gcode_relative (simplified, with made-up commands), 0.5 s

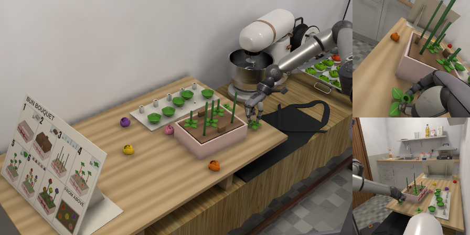R 319 -345 155, -5 37 -93, 99 13 0, 5, tips 12 28 104, 13 53 105, 5 37 55, -8 34 50. Base. Camera 870 934 1167, -15 -79 -59, -99 17 2

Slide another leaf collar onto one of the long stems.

G91 G1 X16.2 Y60.2 Z94.2 A-0.1 B-0.2 C14.6 S0.0
M100 (thumb) 1.0 1.7 0.2
M100 (index) 0.9 0.3 0.3
M100 (middle) 0.1 0.1 1.0
M100 (ring) 0.0 0.8 1.2
